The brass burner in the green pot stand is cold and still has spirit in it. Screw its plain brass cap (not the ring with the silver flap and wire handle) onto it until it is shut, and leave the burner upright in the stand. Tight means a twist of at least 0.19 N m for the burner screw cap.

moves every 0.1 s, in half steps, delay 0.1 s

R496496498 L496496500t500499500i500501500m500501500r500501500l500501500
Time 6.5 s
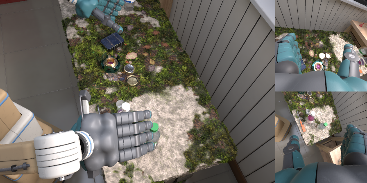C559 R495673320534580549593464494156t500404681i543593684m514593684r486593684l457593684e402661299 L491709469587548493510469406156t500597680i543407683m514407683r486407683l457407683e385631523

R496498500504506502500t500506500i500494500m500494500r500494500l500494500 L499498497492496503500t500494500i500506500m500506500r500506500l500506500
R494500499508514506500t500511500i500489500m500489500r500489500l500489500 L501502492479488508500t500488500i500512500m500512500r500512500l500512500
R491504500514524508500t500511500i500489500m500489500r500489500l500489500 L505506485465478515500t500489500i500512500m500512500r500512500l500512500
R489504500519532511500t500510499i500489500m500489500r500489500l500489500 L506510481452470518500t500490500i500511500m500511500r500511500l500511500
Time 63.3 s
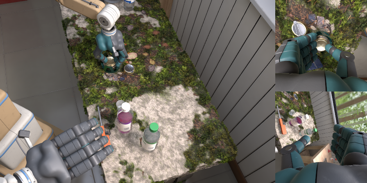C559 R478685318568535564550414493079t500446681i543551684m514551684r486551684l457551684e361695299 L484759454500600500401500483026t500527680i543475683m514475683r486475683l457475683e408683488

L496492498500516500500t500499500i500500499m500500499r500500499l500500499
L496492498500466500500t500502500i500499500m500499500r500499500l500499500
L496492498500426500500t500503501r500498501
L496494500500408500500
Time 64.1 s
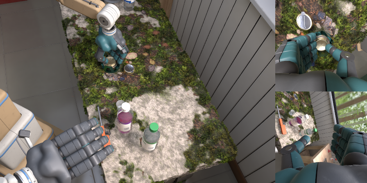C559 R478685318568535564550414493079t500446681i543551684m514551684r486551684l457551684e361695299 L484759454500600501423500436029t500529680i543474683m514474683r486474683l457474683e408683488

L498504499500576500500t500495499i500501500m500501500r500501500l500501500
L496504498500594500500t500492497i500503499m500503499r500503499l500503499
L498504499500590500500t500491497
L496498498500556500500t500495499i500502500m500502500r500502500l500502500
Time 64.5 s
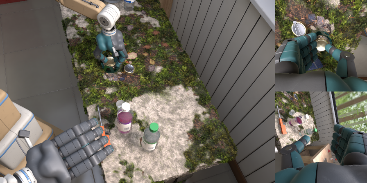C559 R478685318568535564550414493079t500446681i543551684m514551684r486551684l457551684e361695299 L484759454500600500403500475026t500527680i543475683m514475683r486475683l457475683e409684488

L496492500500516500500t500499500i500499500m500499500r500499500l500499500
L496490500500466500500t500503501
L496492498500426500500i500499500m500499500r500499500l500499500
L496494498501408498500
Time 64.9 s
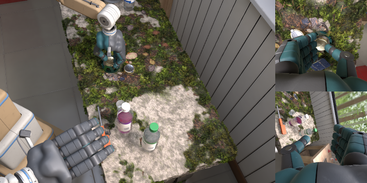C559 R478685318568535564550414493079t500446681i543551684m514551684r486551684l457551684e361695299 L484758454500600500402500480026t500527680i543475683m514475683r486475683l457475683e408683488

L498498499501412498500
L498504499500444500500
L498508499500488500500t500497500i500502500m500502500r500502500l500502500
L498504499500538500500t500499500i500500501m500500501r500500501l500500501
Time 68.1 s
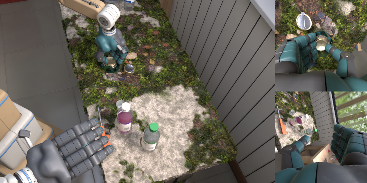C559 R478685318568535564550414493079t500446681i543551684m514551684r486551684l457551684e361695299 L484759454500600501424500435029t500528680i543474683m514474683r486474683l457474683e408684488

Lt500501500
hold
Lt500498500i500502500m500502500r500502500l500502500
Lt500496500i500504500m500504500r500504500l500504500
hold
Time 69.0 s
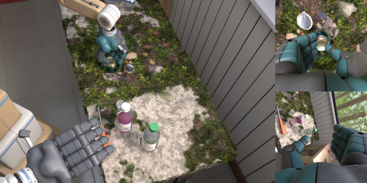C559 R478685318568535564550414493079t500446681i543551684m514551684r486551684l457551684e361695299 L484759454500600501424500435025t500527680i543476684m514476684r486476684l457476684e409684488

L496506498
L496514500t500494498i500503499m500503499r500503499l500503499
L496520500
L496524500t500493498
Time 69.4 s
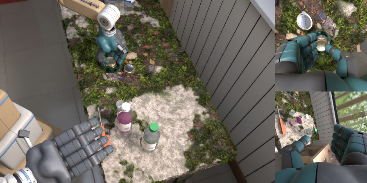C559 R478685317568534564550414493079t500446681i543551684m514551684r486551684l457551684e361695299 L484759454500600501424501435025t500527679i543476683m514476683r486475683l457476683e409684487

L496526500
Lt500491498i500504499m500504499r500504499l500504499
hold
Lt500490498i500505499m500505499r500505499l500505499
L496524500498502499500t500489497
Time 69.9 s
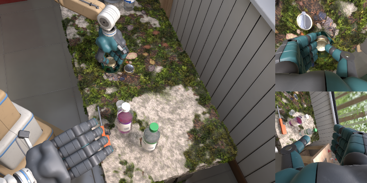C559 R478685317568534565550414493079t500446681i543551684m514551684r486551684l457551684e361695299 L484759454500600501424501435025t500527679i543476683m514476683r486475683l457476683e409684487

L496524500498512499500
L496524500499522502500t500487497i500506499m500506499r500506499l500506499
L496524500499528502500
L496524500500528500500t500486496i500506498m500506498r500506498l500506498
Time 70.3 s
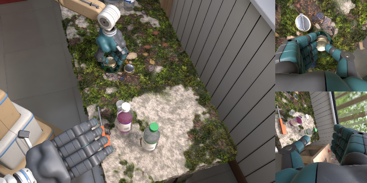C559 R478685317568534564550414493079t500446681i543551684m514551684r486551684l457551684e361695299 L484759454500600501416500446025t500527679i543476683m514476683r486476683l457476683e409684487

L494526499498522499500
L494526499498516499500t500484495i500506498m500506498r500507498l500506498
L495524502498512499500
L499498502500500500500
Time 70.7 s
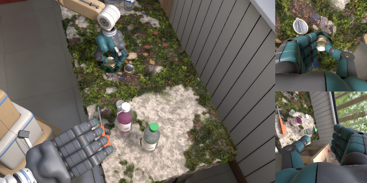C559 R478685317568534564550414493079t500446681i543551684m514551684r486551684l457551684e361695299 L484759454500600501410501456025t500527679i543476683m514476683r486476683l457476683e409684487

hold
hold
hold
hold
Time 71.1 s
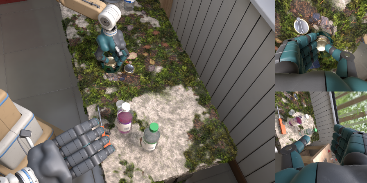C559 R479685318568535564550414493079t500446681i543551684m514551684r486551684l457551684e361695299 L485759455500600501411500454025t500527679i543476683m514476683r486476683l457476683e409684487

hold
L496498498
L496496498t500483494i500507498m500507498l500507498
Lt500488497i500505499m500505499r500505499l500505499
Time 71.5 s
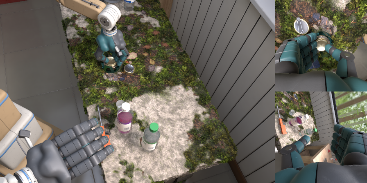C559 R478685318568535564550414493079t500446681i543551684m514551684r486551684l457551684e361695299 L485759454500600501411500454025t500527679i543476683m514476683r486476683l457476683e409684487

L496494498t500496500i500501500m500501500r500501500l500501500
Lt500502501i500498500m500499500r500499500l500498500
L497492501t500503501m500498500r500498500
L497484501t500504501
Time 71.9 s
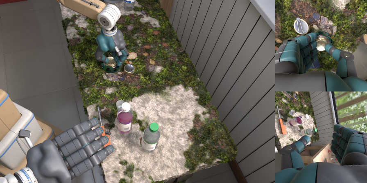C559 R478685318568535564550414493079t500446681i543551684m514551684r486551684l457551684e361695299 L485759454500600501411500455026t500526680i543475683m514475683r486475683l457475683e409684487

L496474498t500504500i500498500m500498500r500498500l500498500
L496460498t500508500i500493500m500493500r500493500l500493500
L496450500
L489434500500500496500t500506500
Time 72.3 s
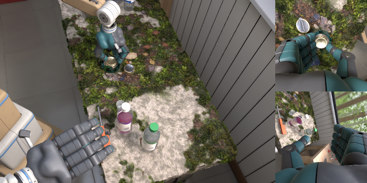C559 R478685318568535564550414493079t500446681i543551684m514551684r486551684l457551684e361695299 L485753454500600501411501455036t500532680i543470683m514470683r486470683l457470683e409681490

L477422496502500490500
L463418494504500482500
L450422493505500474500
L442426491505500469500
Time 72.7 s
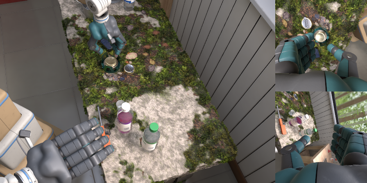C559 R478685318568534565550414493079t500446681i543551684m514551684r486551684l457551684e361695299 L478735454514599504412514455043t500536681i543467683m514467683r486467683l457467683e405668504

L440432488503500469500
L446442489503500475500
L458458492501500483500
L478478495501500492500
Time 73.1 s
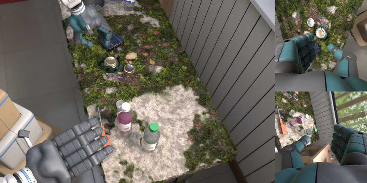C559 R478685318568534565550414493079t500446681i543551684m514551684r486551684l457551684e361695299 L467723452533594506416532455044t500536681i543467683m514467683r486467683l457467683e397655514

hold
L498496499500500500500
hold
hold
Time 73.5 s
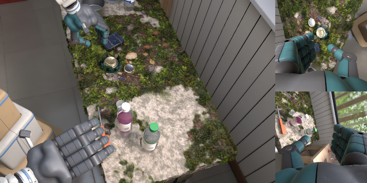C559 R478685318568535564550414493079t500446681i543551684m514551684r486551684l457551684e361695299 L467722451534594506417533456044t500536681i543467683m514467683r486467683l457467683e396654515

hold
hold
hold
hold
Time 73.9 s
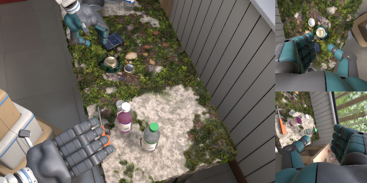C559 R478685318568535564550414493079t500446681i543551684m514551684r486551684l457551684e361695299 L467722451534594506417533456044t500536681i543467683m514467683r486467683l457467683e396654515

hold
hold
hold
hold
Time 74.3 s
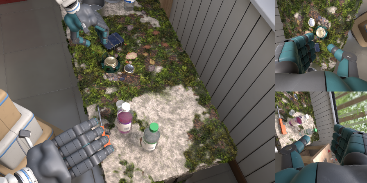C559 R478685318568535564550414493079t500446681i543551684m514551684r486551684l457551684e361695299 L467722451534594506417533456044t500536681i543467683m514467683r486467683l457467683e396654515

hold
hold
hold
hold
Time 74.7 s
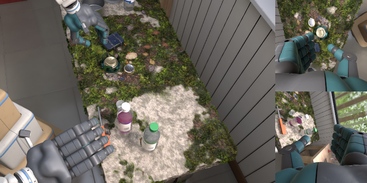C559 R478685318568535564550414493079t500446681i543551684m514551684r486551684l457551684e361695299 L467722451534594506417533456044t500536681i543467683m514467683r486467683l457467683e396654515

done
